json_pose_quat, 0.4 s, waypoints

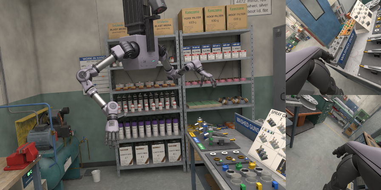R 171 -537 131, 0 0 -100, 64 -76 0, 96, tips 15 -12 123, 26 105 124, 5 106 125, -16 106 122, -40 102 103. L 400 362 363, 0 0 -100, -100 0 0, 96, tips 15 12 123, 26 -105 124, 5 -106 125, -16 -106 122, -40 -102 103. Base. Camera 1117 -1502 583, -59 79 -13, 80 59 -8
{"right": {"position": [0.171, -0.537, 0.131], "rotation": [0.001, 0.939, 0.343, -0.002], "gripper": 0.096, "thumb": [0.015, -0.012, 0.123], "index": [0.026, 0.105, 0.124], "middle": [0.005, 0.106, 0.125], "ring": [-0.016, 0.106, 0.122], "little": [-0.040, 0.102, 0.103]}, "left": {"position": [0.400, 0.362, 0.363], "rotation": [0.001, 0.707, -0.707, 0.001], "gripper": 0.096, "thumb": [0.015, 0.012, 0.123], "index": [0.026, -0.105, 0.124], "middle": [0.005, -0.106, 0.125], "ring": [-0.016, -0.106, 0.122], "little": [-0.040, -0.102, 0.103]}, "base": [0.000, 0.000, 0.000]}

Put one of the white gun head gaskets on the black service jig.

{"right": {"position": [0.171, -0.537, 0.132], "rotation": [0.001, 0.939, 0.343, -0.001]}, "left": {"position": [0.401, 0.362, 0.363], "rotation": [0.000, 0.707, -0.707, 0.000]}, "base": [-0.022, -0.059, 0.260]}
